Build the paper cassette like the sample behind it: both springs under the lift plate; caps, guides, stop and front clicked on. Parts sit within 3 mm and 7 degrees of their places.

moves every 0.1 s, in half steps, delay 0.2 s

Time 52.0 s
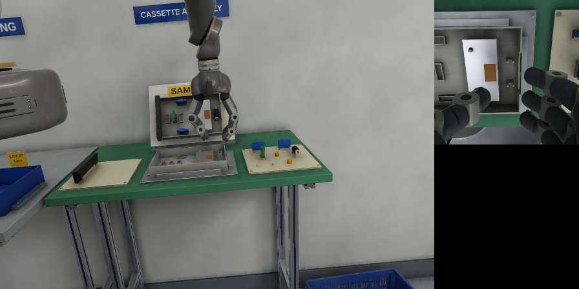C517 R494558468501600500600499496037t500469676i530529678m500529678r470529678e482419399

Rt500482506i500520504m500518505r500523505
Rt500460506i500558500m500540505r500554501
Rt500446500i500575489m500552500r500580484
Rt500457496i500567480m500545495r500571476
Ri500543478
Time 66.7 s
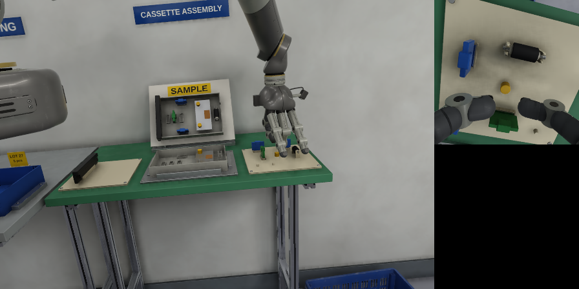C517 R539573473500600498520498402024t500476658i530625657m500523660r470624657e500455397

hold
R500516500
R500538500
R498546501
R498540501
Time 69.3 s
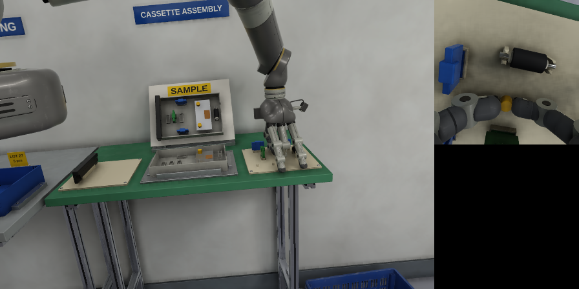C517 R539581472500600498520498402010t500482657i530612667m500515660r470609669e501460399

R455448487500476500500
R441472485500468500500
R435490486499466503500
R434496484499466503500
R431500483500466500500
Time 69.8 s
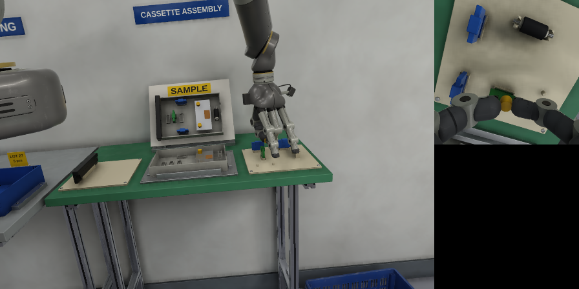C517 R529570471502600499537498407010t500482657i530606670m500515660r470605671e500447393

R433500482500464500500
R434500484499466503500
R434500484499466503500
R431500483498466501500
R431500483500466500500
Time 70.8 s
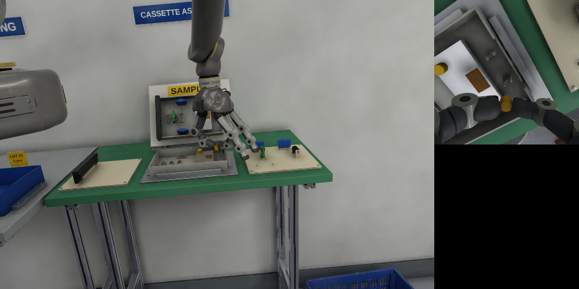C517 R492569462502600499586498450010t500482657i530606671m500515660r470605671e497435388

R470524493500486500500
R485522497500494500500
hold
hold
hold
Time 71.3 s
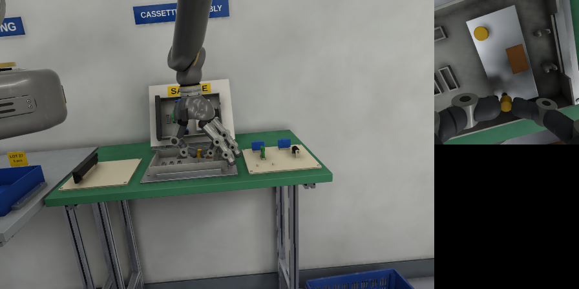C517 R481574459502600500595498468010t500482657i530606671m500515660r470605671e497436390

R500510500e506514499
R500520500t500502499m500497499
R499516498t500501500m500499500
Rt500499500m500501500
R500500500t500498500m500502500
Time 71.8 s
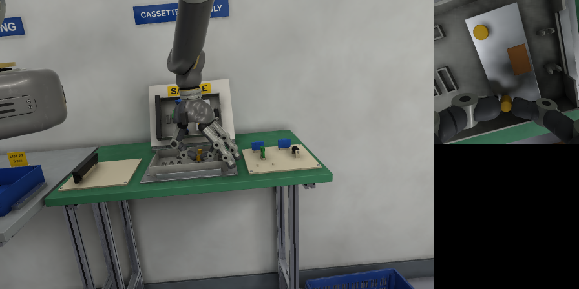C517 R480576459502600500595498468010t500482657i530606671m500515660r470605671e498439390

Rt500496500m500503500
Rm500503500
Ri500502499m500503500r500502499
Rt500499500i500510493r500510493
Ri500514491r500514490
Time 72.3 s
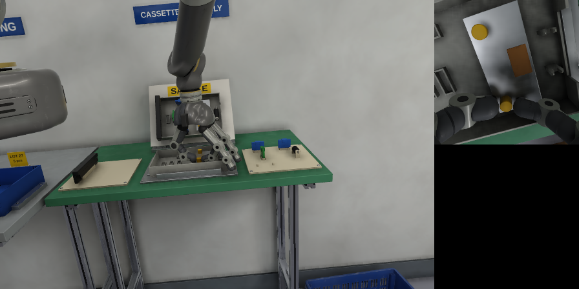C517 R480577459502600500595498468016t500479658i530606671m500518661r470605671e498439390

Ri500513490r500514490
Ri500509493r500510492
Ri500504496r500506495
Ri500503497
R500498500i500503497r500502498
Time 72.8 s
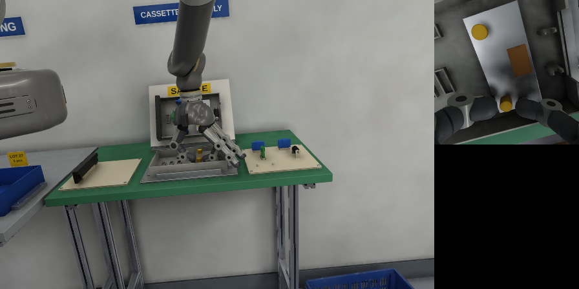C517 R480577459502600500595498468019t500478658i530619662m500520661r470621660e498439390

R500486500
R501478502i500503497r500501499
R500484500
hold
Ri500505496
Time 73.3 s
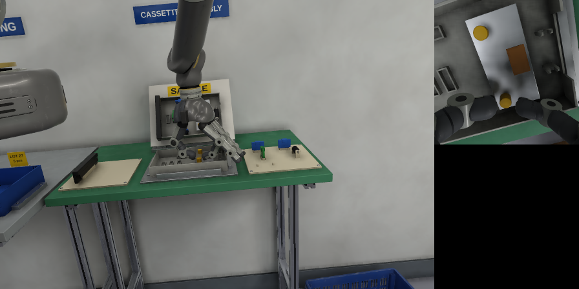C517 R481574459502600500595498468019t500478658i530617664m500520661r470624657e497437390

Rt500504500i500509492m500495499
Rt500505500
Rm500495499
Rt500504500m500496500
Rt500503500
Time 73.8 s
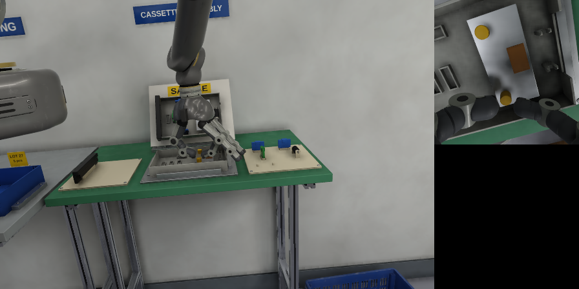C517 R480573459502600500595498468014t500480658i530619662m500517660r470624657e497437389

Rt500499500m500499500
Rt500503498i500503497m500493497r500497503
Rt500502500i500505495m500499500r500501500
Rt500503499i500504496m500495498r500498502
R500506500t500501501i500506495m500503502r500501499
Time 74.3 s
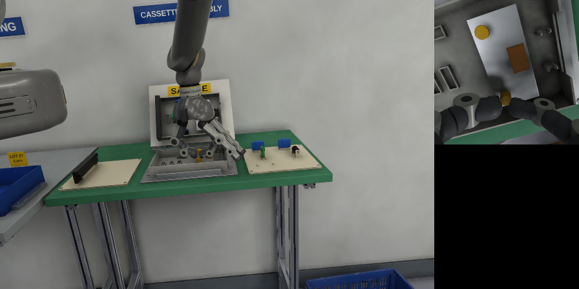C517 R481573459502600500595498468004t500484657i530619662m500511659r470624658e497437389

R500512500i500505496
R500514500
R502518499i500503497
R502524499t500499502
R502526499498500501500t500498502
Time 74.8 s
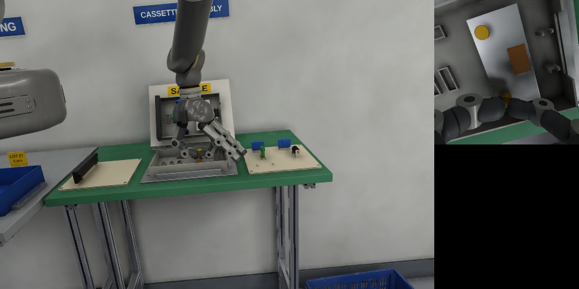C517 R480574459502600500595498468002t500486656i530623658m500511658r470624657e497438390

R502526499t500501501i500498502m500496500r500497503
R502522499t500504499i500493506m500490497r500493506
R502512499t500509497m500484493r500493506
R501500497t500510496i500492506m500482491r500492506
R501490497t500508498i500492506m500486494r500492506
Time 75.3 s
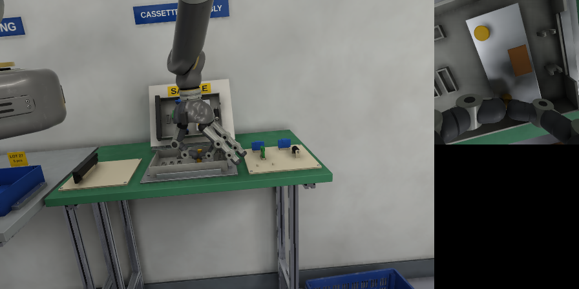C517 R480575459502600500595498469000t500487654i530622659m500510656r470622659e497438391

R502484499t500506499i500492506m500490496r500492506
R500488500t500496504i500510492m500506504r500510492
Ri500512490
Ri500510491
Ri500504496
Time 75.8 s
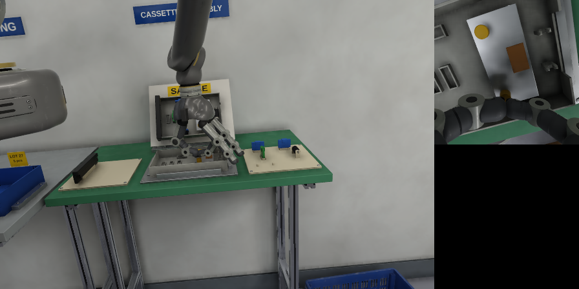C517 R481573459502600499595498468000t500488656i530617663m500508658r470617663e497437390

Ri500502498
R500490500
R500476500
R503454501
R505436502502498499500
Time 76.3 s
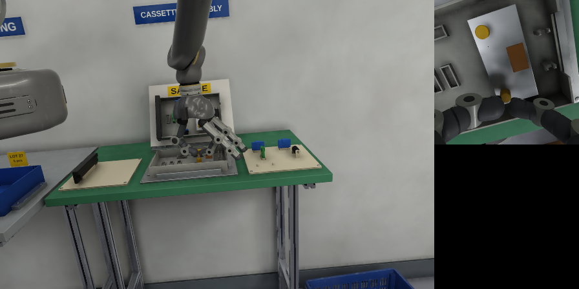C517 R481572459502600499595498468003t500485658i530624657m500512660r470625657e497436389

R520432508505496497500
R537438515509494495500
R544460516509494495500
R538482512507494496500
R522496509505496497500
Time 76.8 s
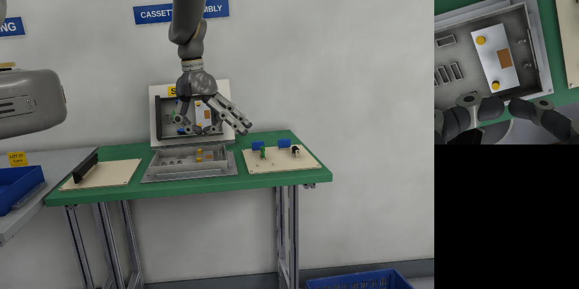C517 R486555462505600505596497471003t500485658i530624657m500512660r470625657e494426382

hold
hold
R500500500
Rt500495505m500505505
Rt500476517m500525517
Rt500450522m500554521
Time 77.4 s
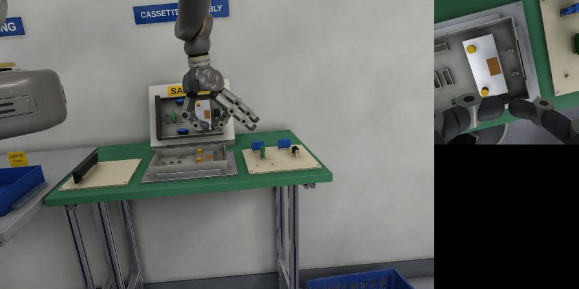C517 R491554463506600508596496474004t500485658i530624657m500512660r470625657e494426380

Rt500435515m500563514
Rt500446504m500554502
Rt500466497m500531496
Rt500481495m500514497
hold
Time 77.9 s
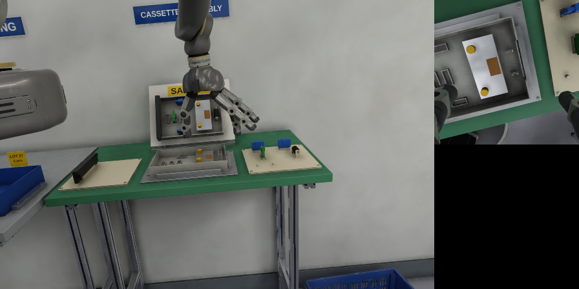C517 R491554463506600508596496474138t500421680i530624657m500582680r470625657e494426380

Rt500497498m500499499
R506500504502500499500t500508499m500489500e504506496
R518502509503498496500t500510500m500489500e508510494
R536504513506494495500t500511500m500489500
R552504518511492495500t500509499m500489499
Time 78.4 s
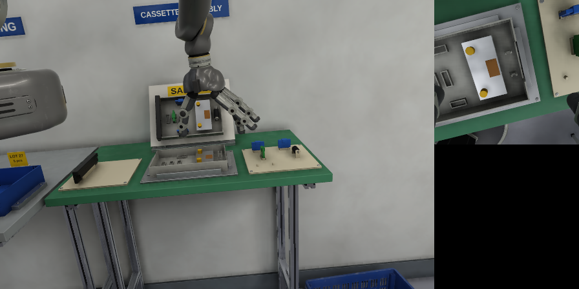C517 R492554464507599508596496474146t500414677i530624657m500583679r470625657e495426379

R564504524514490493500t500508499m500489499
R569506526516490492500t500506499m500489499
R570506527517490494500t500506500m500488500
R572508526517488494500t500507500m500487501
R571508525518488491500t500508500m500487501
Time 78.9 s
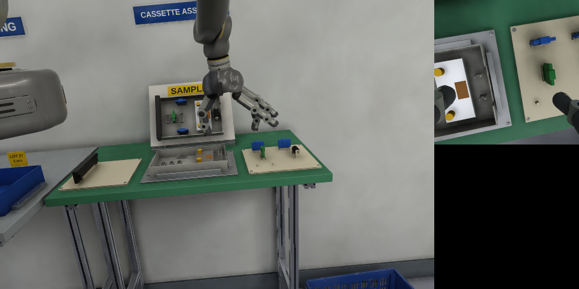C517 R505556469511598518598492481119t500426676i530624657m500567678r470625657e499432375

R569508526518488491500t500509500m500488500e521546471
R568510528519488493500t500509500m500489500
R572512526519488493500t500509500m500488500
R572514526519488493500t500509500m500488500
R569516526520488495500t500510500m500489500
